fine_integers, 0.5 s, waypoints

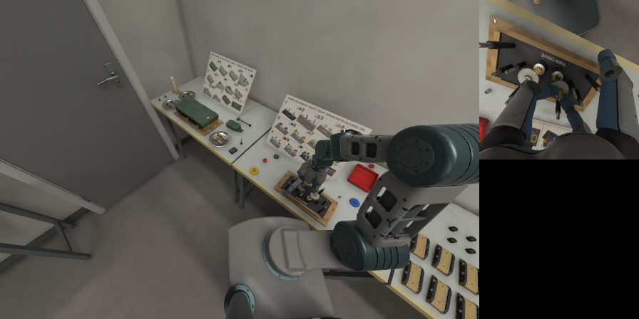R 330 -168 72, 0 0 -100, 93 38 0, 5, tips 0 -12 157, 98 0 156, 0 12 157, -98 0 156. Base. Camera 12 158 755, 58 -4 -82, -7 -100 0
33049,-16847,7208,-17528,-26062,-5,539,0,-1224,15670,9778,0,15601,0,1216,15714,-9806,0,15578,0,0,0

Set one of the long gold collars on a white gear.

33048,-16850,7106,-17540,-26069,-14,1249,0,-1590,15691,9754,0,15614,0,1543,15740,-9766,0,15596,-17,0,-2
